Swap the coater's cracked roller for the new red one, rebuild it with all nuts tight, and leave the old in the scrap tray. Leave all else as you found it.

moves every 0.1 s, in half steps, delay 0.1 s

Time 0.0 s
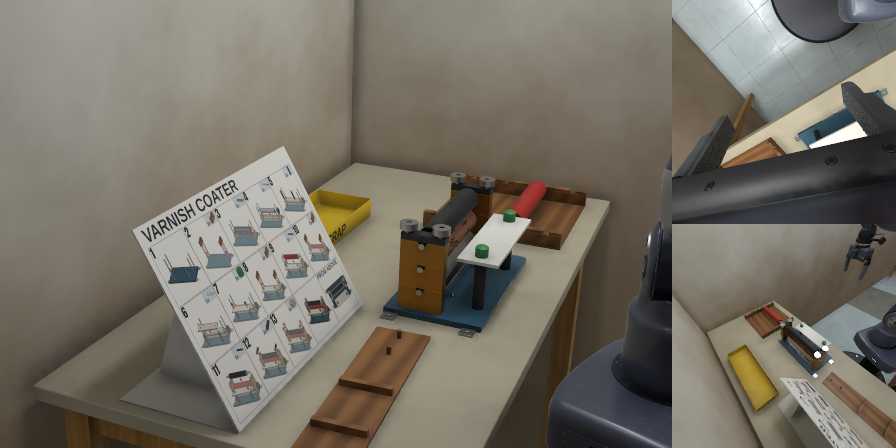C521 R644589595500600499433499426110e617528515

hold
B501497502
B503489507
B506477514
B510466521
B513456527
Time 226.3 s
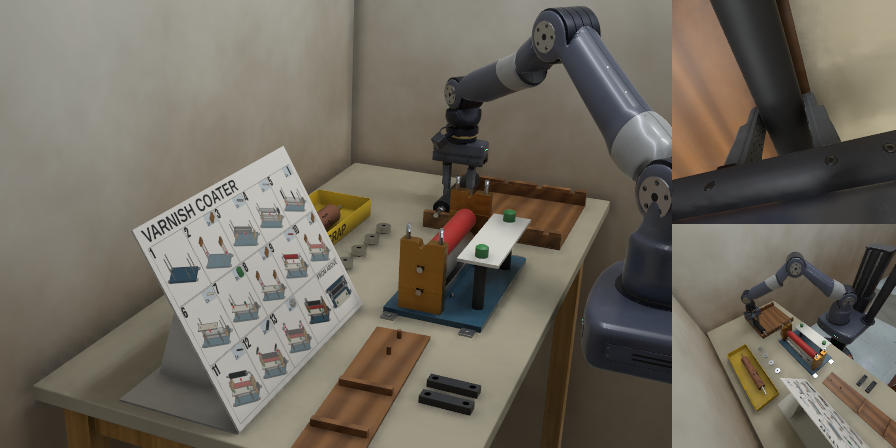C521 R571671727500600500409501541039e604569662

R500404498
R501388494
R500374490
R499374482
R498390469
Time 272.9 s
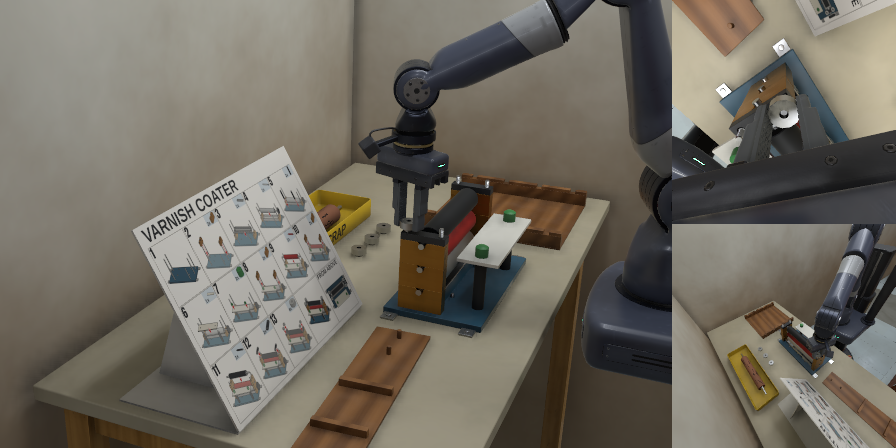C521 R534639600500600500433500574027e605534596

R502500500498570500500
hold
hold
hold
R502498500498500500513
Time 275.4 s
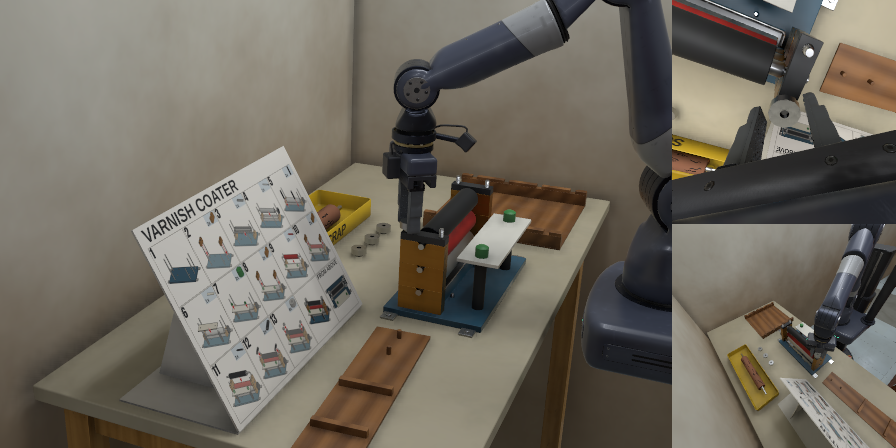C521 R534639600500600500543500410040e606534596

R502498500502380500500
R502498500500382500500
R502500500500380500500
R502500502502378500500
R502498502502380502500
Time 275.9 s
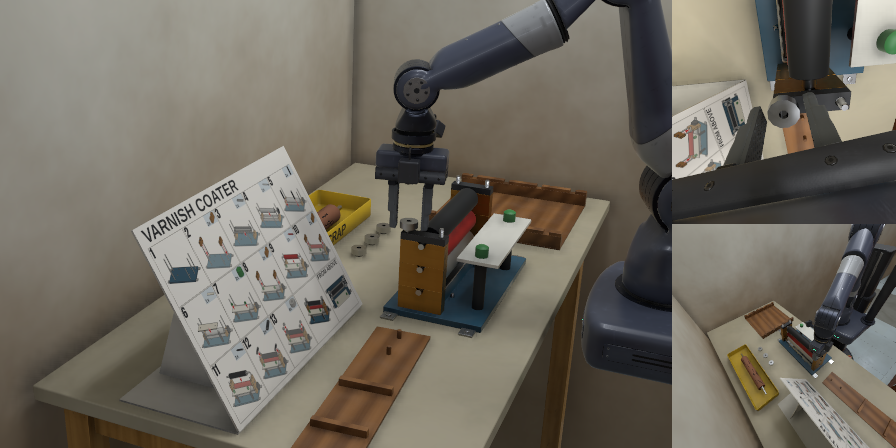C521 R534639600500600500599500489040e605534596

R502498500502380502500
R502500500502380500500
R502500500500404500460
R500498500500454500500
hold
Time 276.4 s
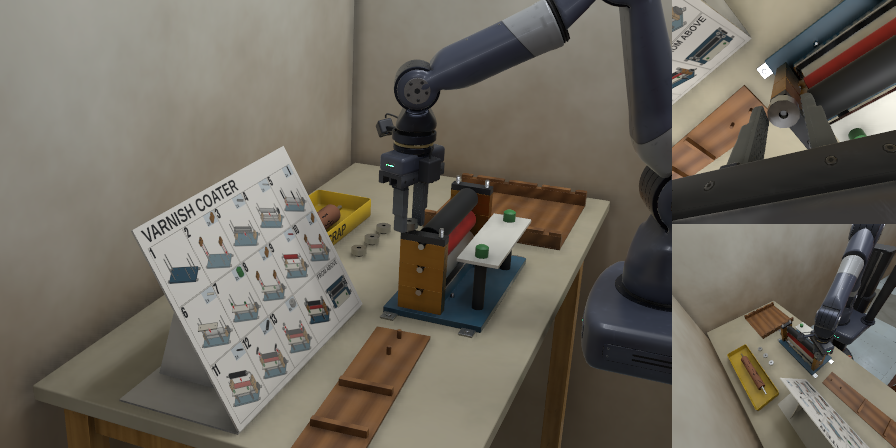C521 R534639600500600500564500577029e605534596

hold
hold
hold
R502498500500528500500
R502498500498574500500
R502498500498608500500
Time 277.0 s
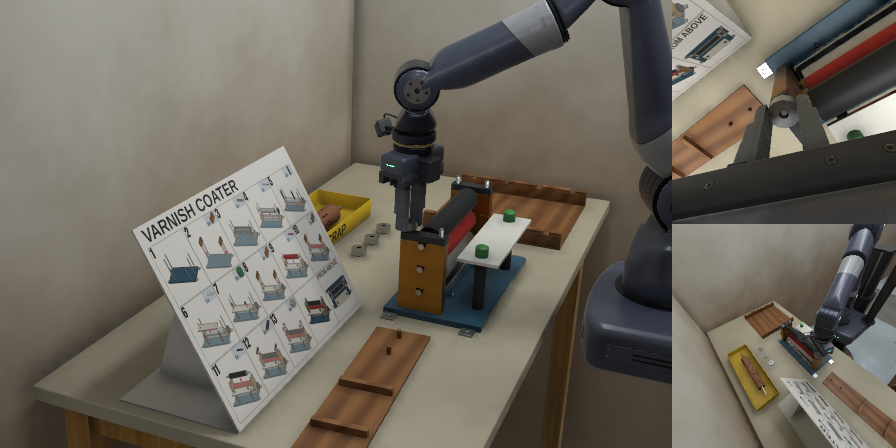C521 R534639600500600500569500572027e605534596

R502498500498620500500
R502498500498620500500
R502498500498620500500
R502498500498620500500
R502498500498620500500
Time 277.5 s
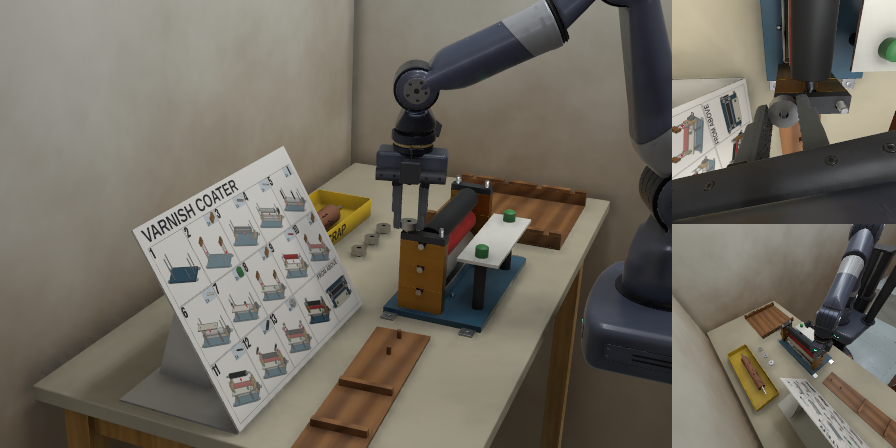C521 R534639600500600500593500463027e605534596

R502498500498620500500
R502498500498622500500
R502498500498620500500
R502500500498620500500
R502500500498620500500
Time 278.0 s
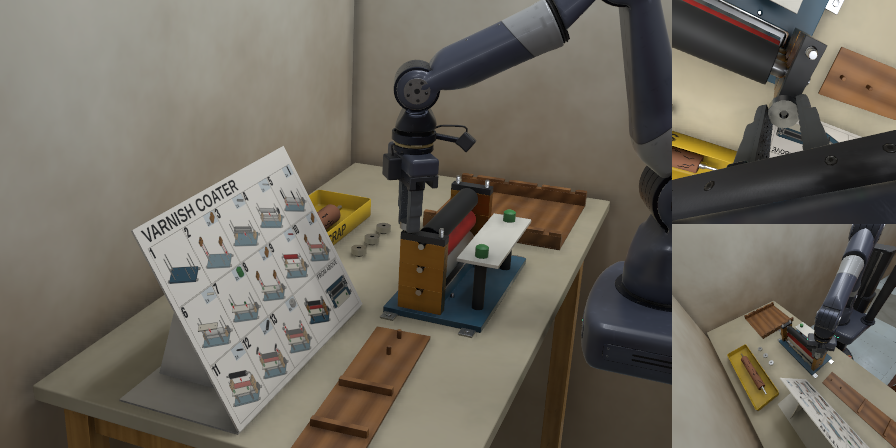C521 R534639600500600500517500402027e605534596

R502500500498618500500
R502500500498618500500
R502500500498620502500
R502500500498620502500
R502500500498622502500
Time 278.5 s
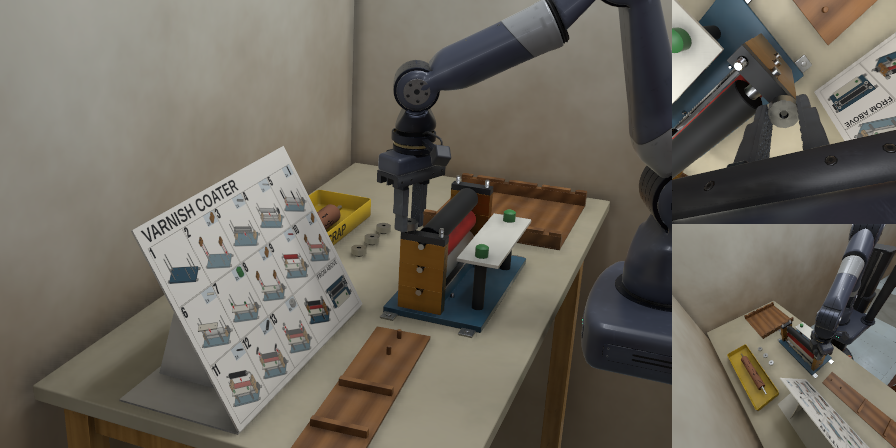C521 R534639600500600501419501441027e605534596

R502500500498620502500
R502500500498622502500
R502500500498620502500
R502500500498622502500
R502500500498618502500
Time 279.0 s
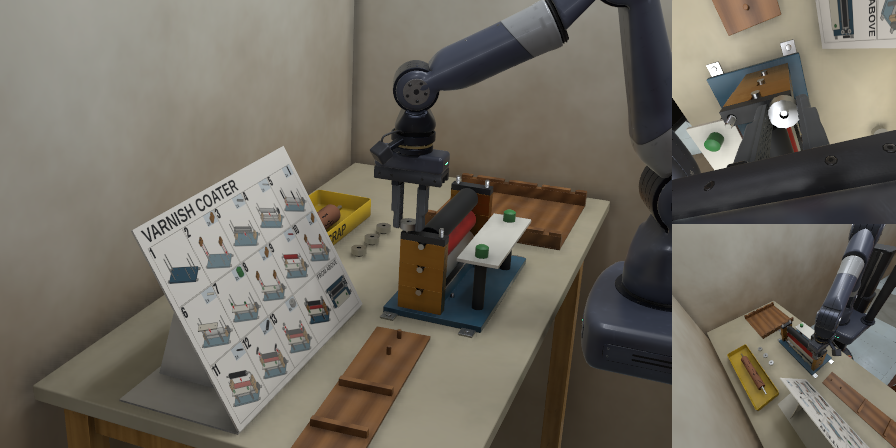C521 R534639600501600501412500548027e605534596

R502500500498618502500
R502500500498594502500
R502498500500546500500
R502498500500512500500
hold
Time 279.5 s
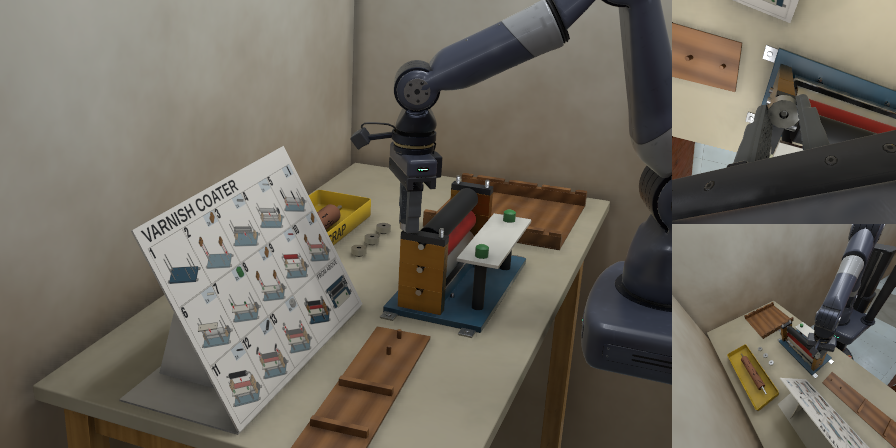C521 R534639600500600500480500598027e605534596

hold
R502498500500498500513
hold
hold
hold
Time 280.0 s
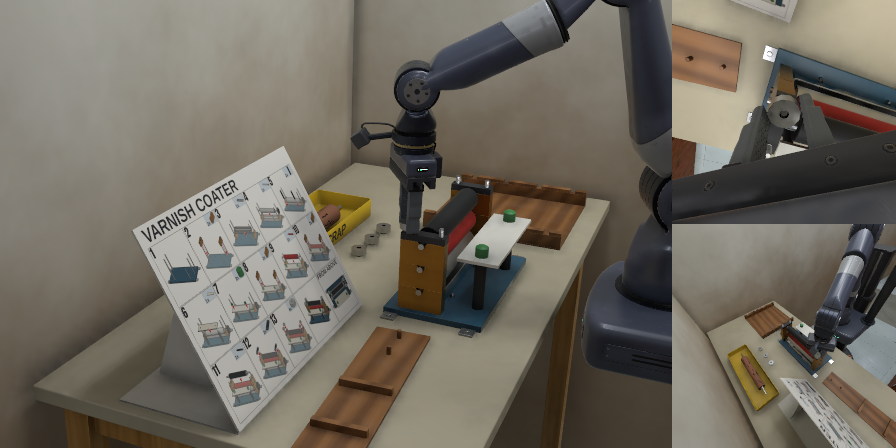C521 R534639600500600500480500598038e605534596

R502500502500474500500
R502500502500428500500
R502500500500396500500
R502498500500384500500
R502498500500384502500
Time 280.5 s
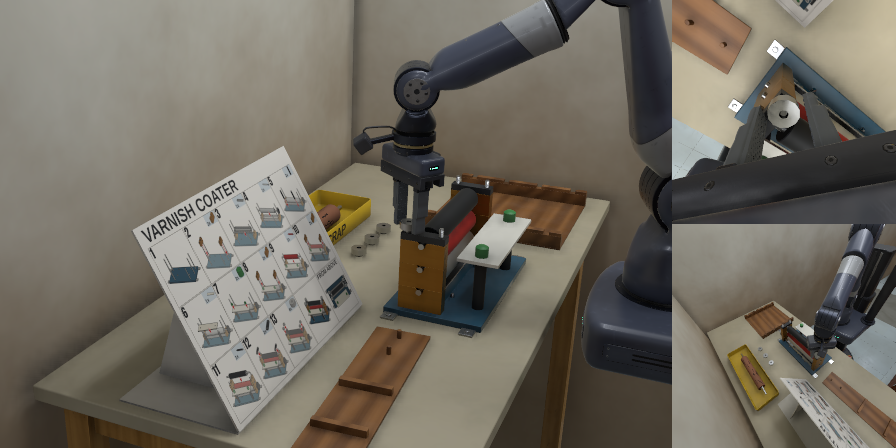C521 R534639600500600500439500579040e605534596

R502498502502384502500
R502500502502384500500
R500500500502384500500
R500500500500382500500
R502498500500384500500
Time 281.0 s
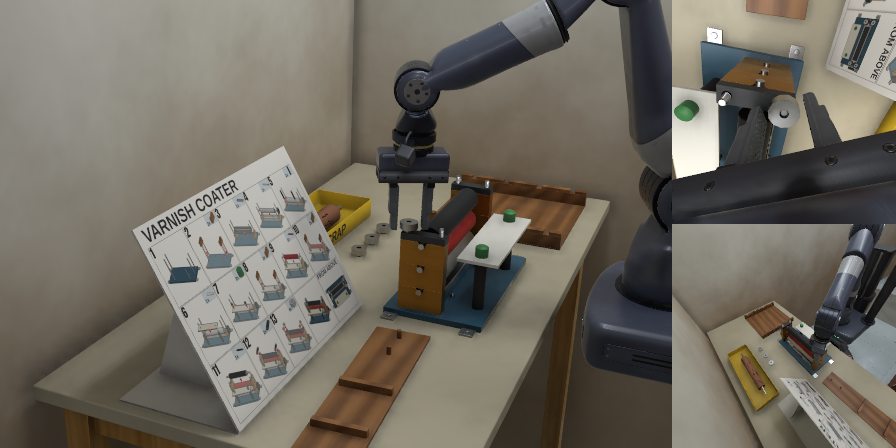C521 R534639600500600500402500482040e605534596

R502498500500384500500
R502498500502384500500
R502500502502384500500
R502500500500382500500
R502498500500384500500
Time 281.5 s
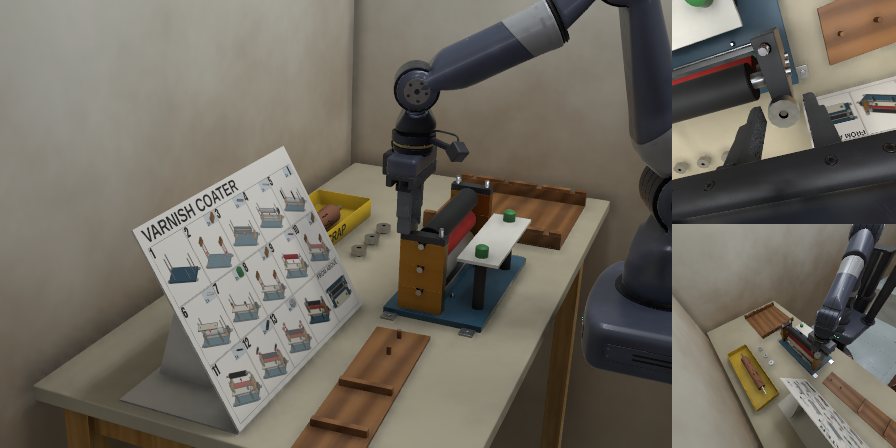C521 R534639600500600500471500404040e605534596

R502498500500382502500
R502498502502384502500
R502500502502386500500
R502500500502408500460
R502500500500454500500
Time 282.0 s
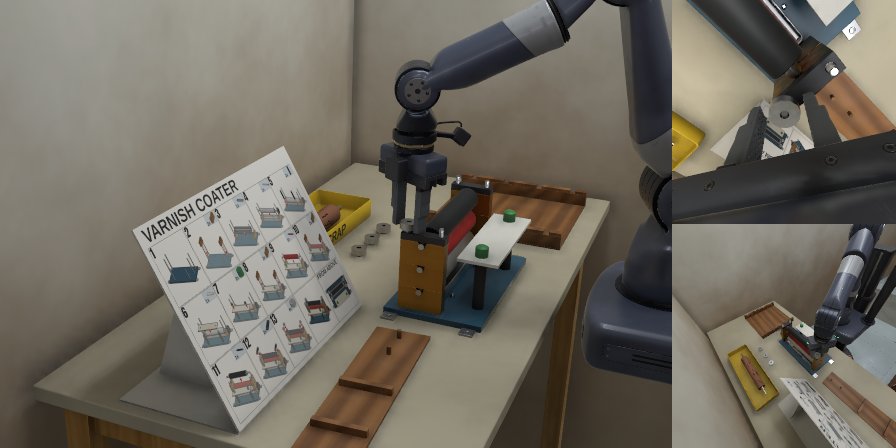C521 R534639600500600500577500436040e605534596

R502498500
hold
hold
hold
R502498500500526500500
R502498500500570500500
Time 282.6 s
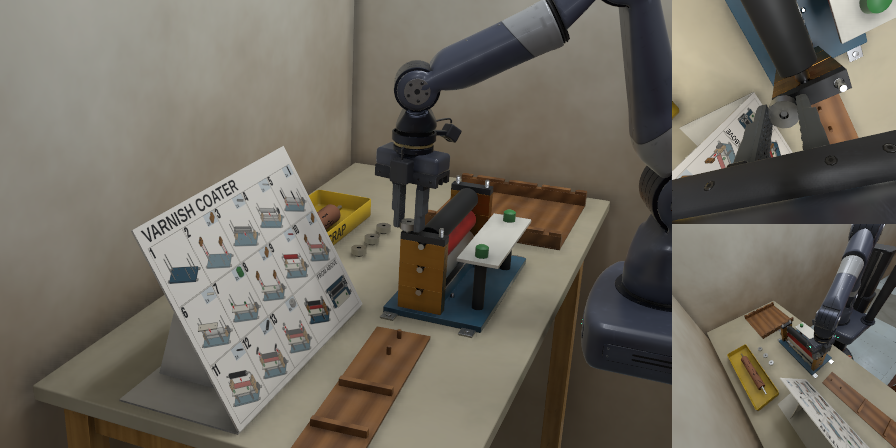C521 R534639600500600500583500445027e605534596

R502498500498600500500
R502498500498608500500
R502498500498612500500
R502498500498612500500
R502498500498610500500
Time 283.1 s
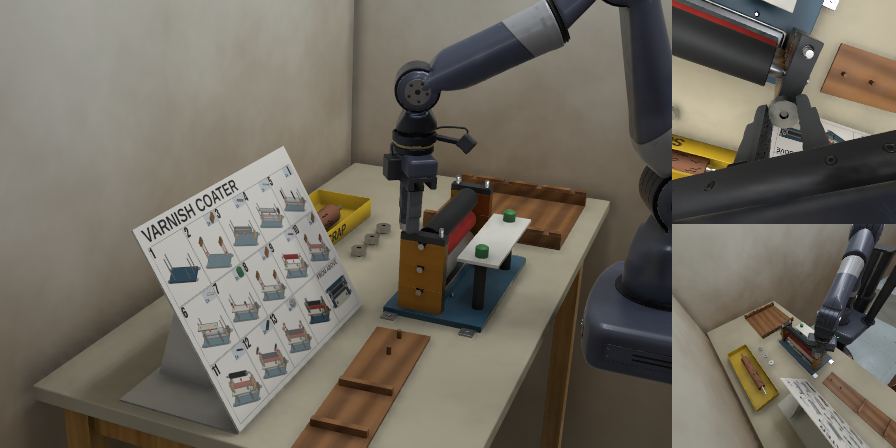C521 R534639600500600501512501401027e605534596

R502498500496610499500
R502498500496610499500
R502498500498612502500
R502498500498612502500
R502498502498610502500
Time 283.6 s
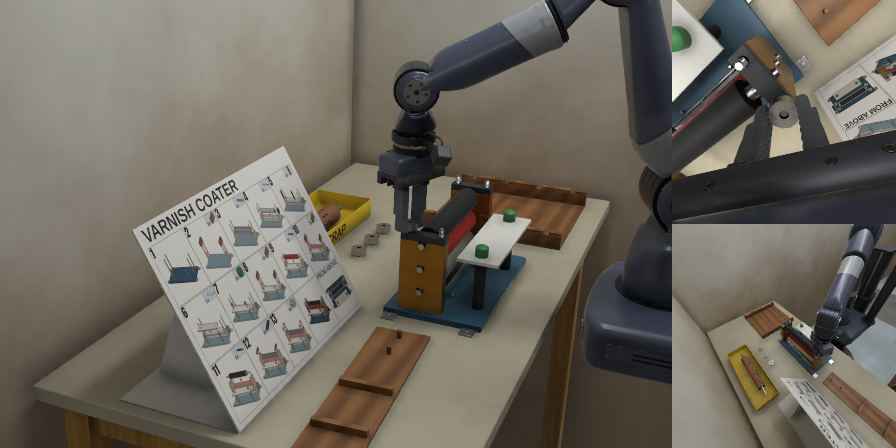C521 R534639600500600501421501439027e605534596

R502498502498612502500
R502498502498612502500
R502498500498610502500
R502498500498612502500
R502498500498612502500
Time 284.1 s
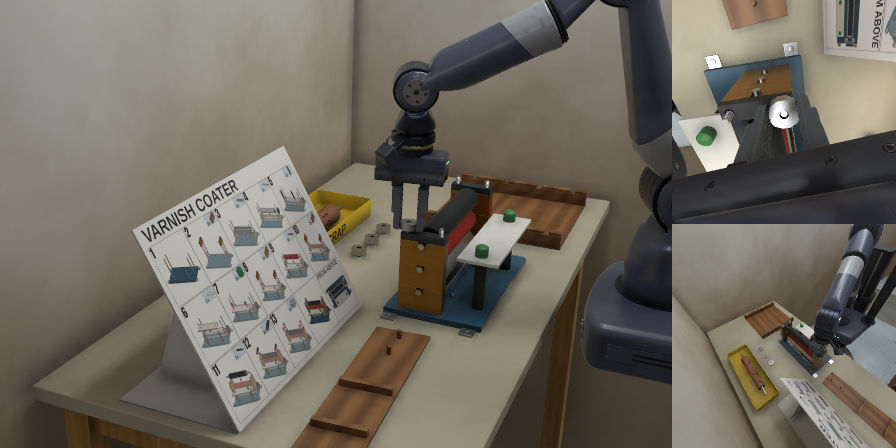C521 R534639600500600500407500537027e605534596

R502498502498614500500
R502498502500588500500
R502498500500546500500
R502498500500518500500
hold
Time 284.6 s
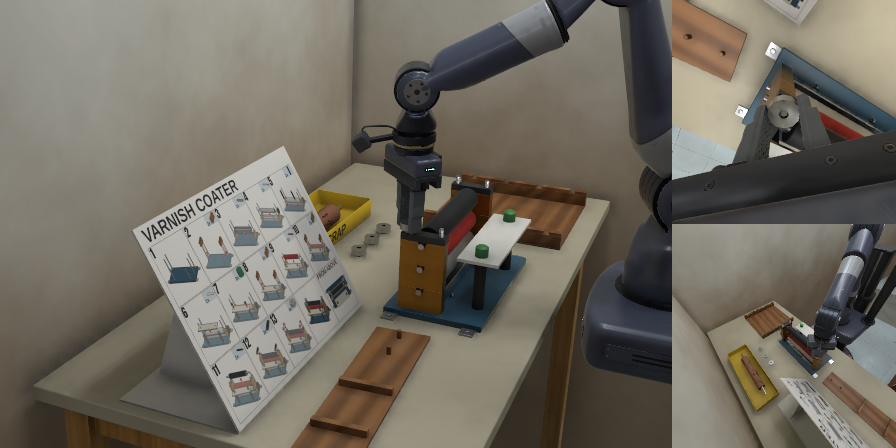C521 R534639600500600500461500592028e605534596

hold
R502498500500504500518
hold
hold
hold
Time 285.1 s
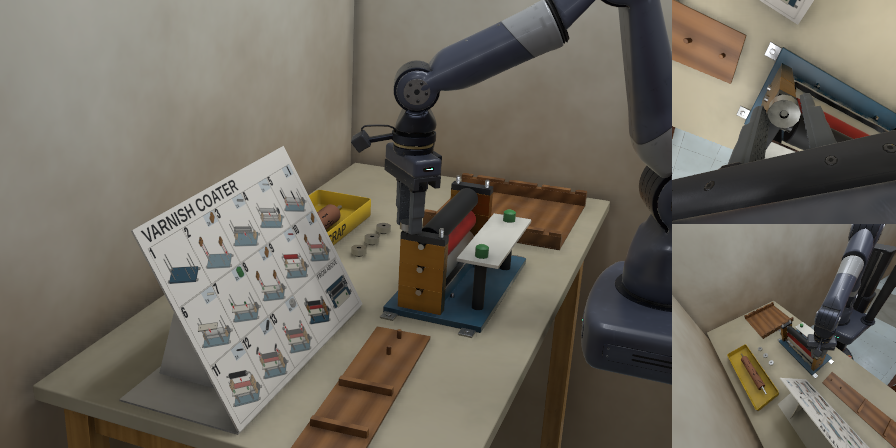C521 R534639600500600500463500593043e605534596

R502500502
hold
R502490500
R502470500
R498458510500492500500
R493458525500480500500
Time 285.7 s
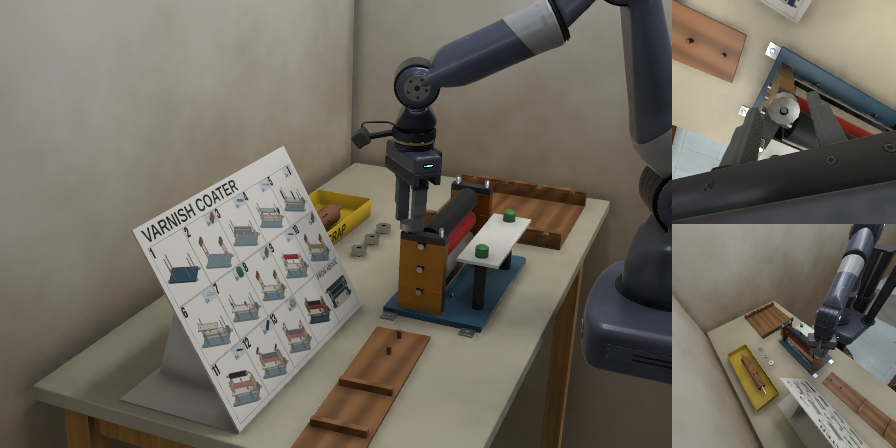C521 R534636600500600500464500593046e607534596

R487470550500462500500
R476482583500442502500
R468494604500428500500
R466500616502422500500
R465500620502416500500
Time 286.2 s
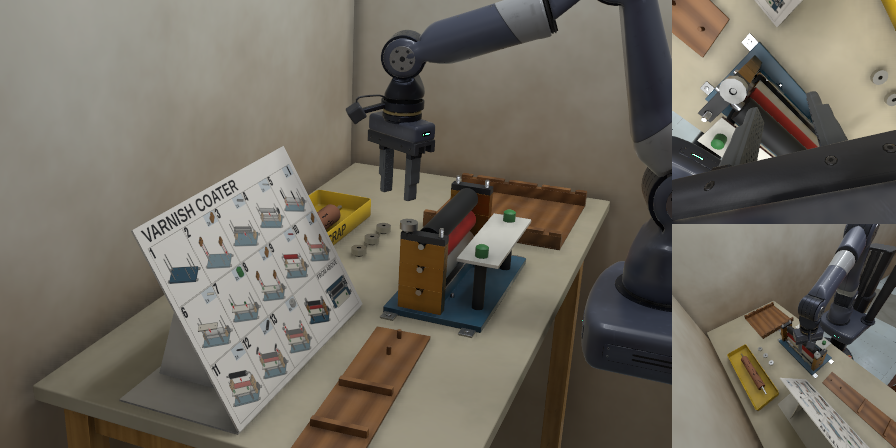C521 R529630617500600499429501571046e604535601

R465500620502416500500
R467514610502416500500
R468534604502416502500
R473562589502414502500
R479588569502414500500
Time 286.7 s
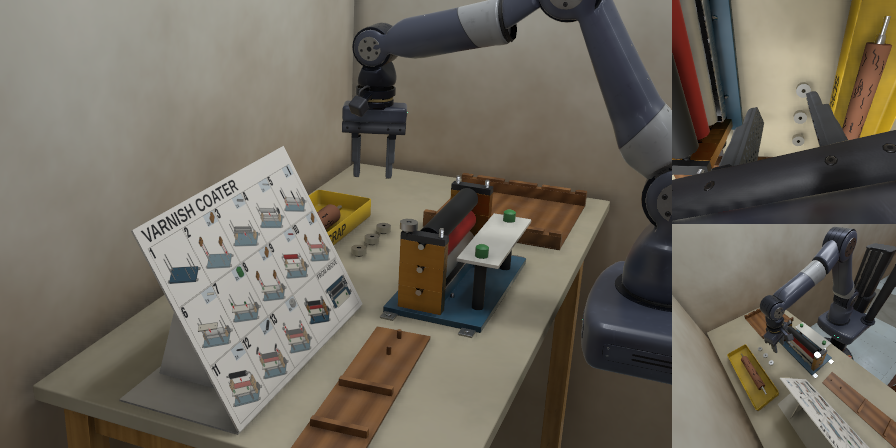C521 R520633647500600499400500501046e592544615

R485604546502418500500
R493608527502422500500
R498590512502436502500
R499566504502454502500
R502536500502472500500
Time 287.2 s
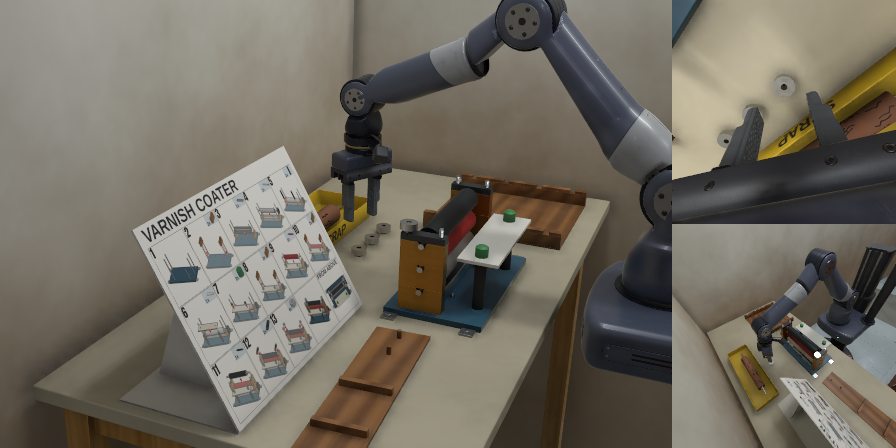C521 R516660659500600499425500434046e580557625

R502516498
hold
hold
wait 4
R504498499
hold
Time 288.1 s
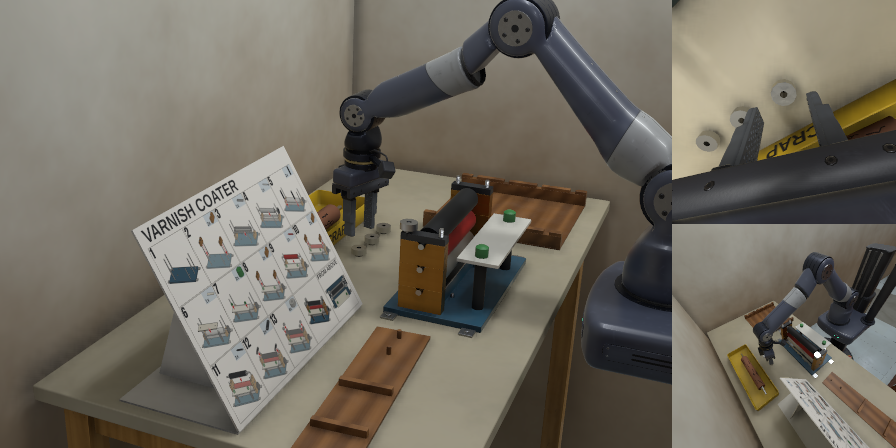C521 R516665659500600500433500425046e579559626

hold
hold
R500520500
R500542500
R502552500
R502550500
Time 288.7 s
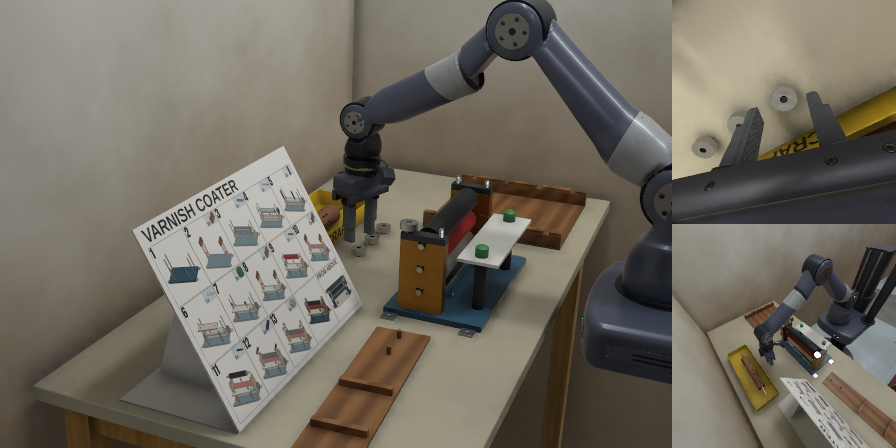C521 R516669659500600500433500425046e577561626

R502532500
hold
hold
R502498500500500502460
R502500500500500500460
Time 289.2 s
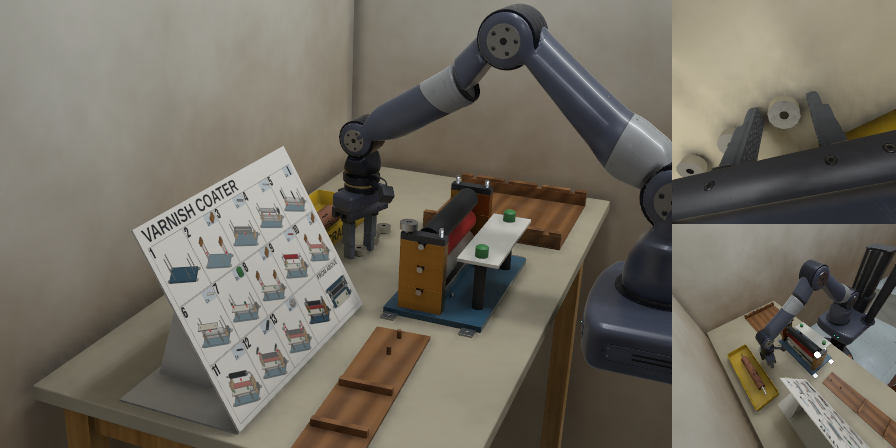C521 R516676659500600500433500425046e575565628

R502498500500500500460
hold
hold
hold
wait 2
R502474498
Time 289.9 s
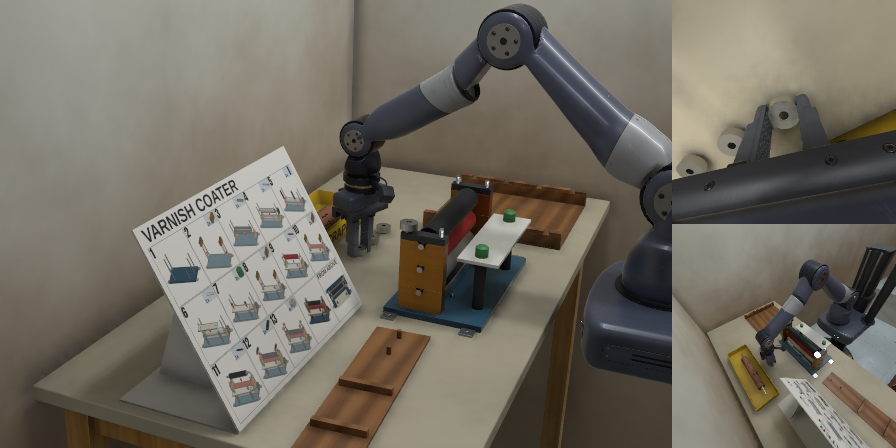C521 R516676659500600500433500425027e575565628

R502448498500494500500
R502420498500464500500
R503404496500432500500
R506390491500406500500
R512386482500394500500
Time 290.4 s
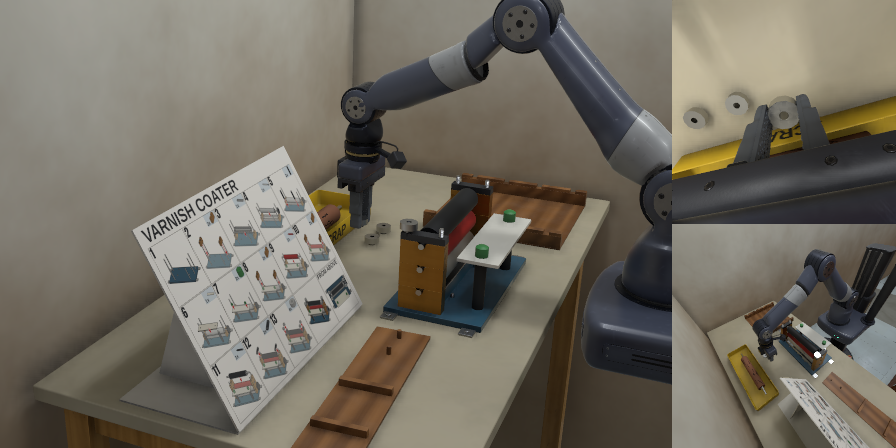C521 R516655658500600500473500404027e582555624

R518386471502390500500
R522392457502386500500
R531412441500386498500
R539434424500388498500
R546462409500388500500
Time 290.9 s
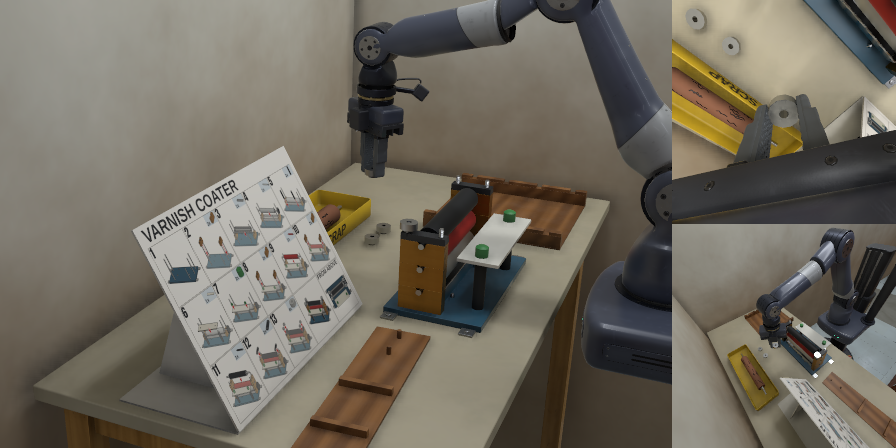C521 R523629645500600500570500429027e596541613

R551484400500388500500
R554496394500386500500
R552498394500388500500
R552500394500388500500
R552500394500386500500
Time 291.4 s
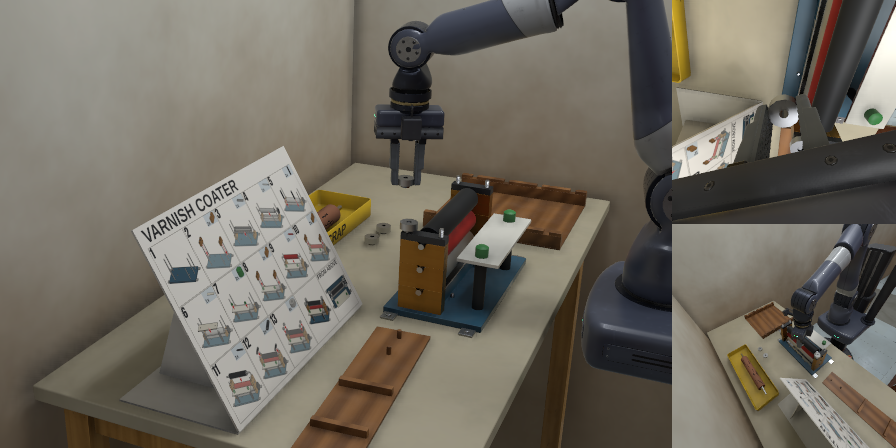C521 R536627616500600500597500526027e611532600

R551500400500388500500
R545504411500392500500
R533514435500400500500
R520522459498418500500
R510526481498452500500
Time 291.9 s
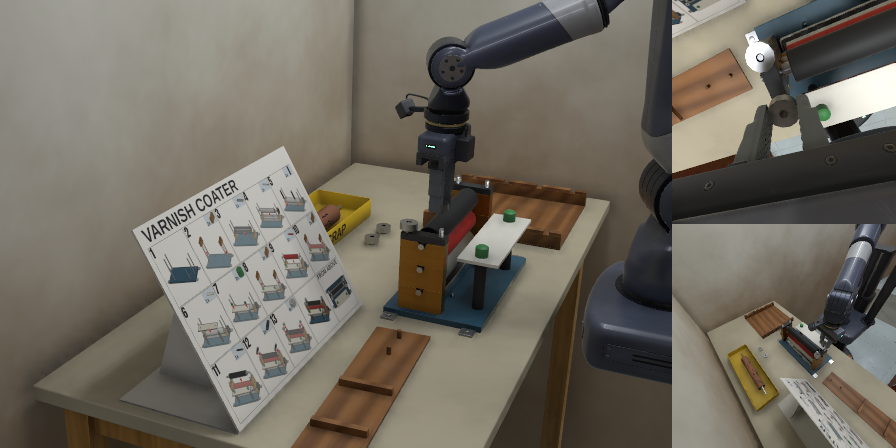C521 R546630596500600501540499592027e620529594

R503526494500482500500
R502516500
R500504502
hold
hold
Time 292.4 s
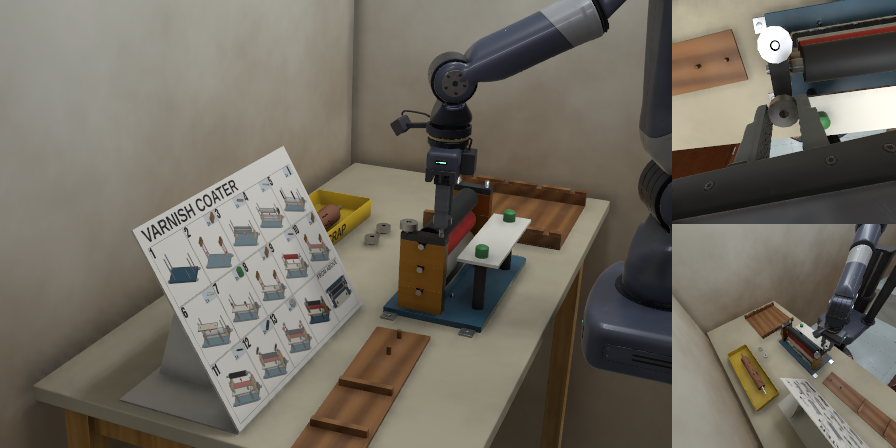C521 R547634595500600500527500596027e618530594

hold
hold
R502500502
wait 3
R502512500
R502522500
R502516500
hold
